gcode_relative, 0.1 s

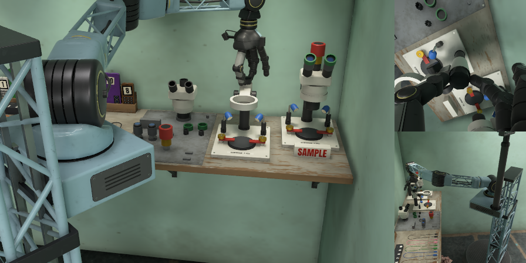R 870 233 217, 0 -1 -100, 98 18 0, 37, tips 0 -32 176, 30 102 173, 0 28 178, -30 95 176. Base. Camera -305 -753 717, 62 66 -43, 73 -69 -1

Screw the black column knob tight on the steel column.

G91 G1 X0.0 Y0.0 Z0.0 A0.0 B0.0 C0.0 S40.2
M100 (thumb) 0.0 -2.7 0.1
M100 (index) 0.0 2.8 -1.4
M100 (middle) 0.0 2.9 0.0
M100 (ring) 0.0 3.4 -1.5
